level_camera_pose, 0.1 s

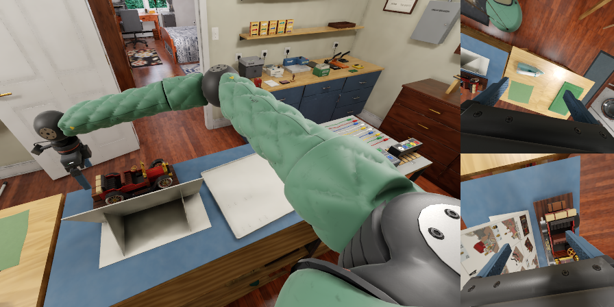R -508 541 492, 0 100 0, -45 0 90, 110. L -760 132 -104, 0 100 0, -83 0 -56, 110. Base. Head -34 41. Camera 787, 1 66 75, 100 -1 0
R373635373500600500455500590110 L310533224500600500417500444110 B500500500 E500500

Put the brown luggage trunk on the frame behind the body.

done
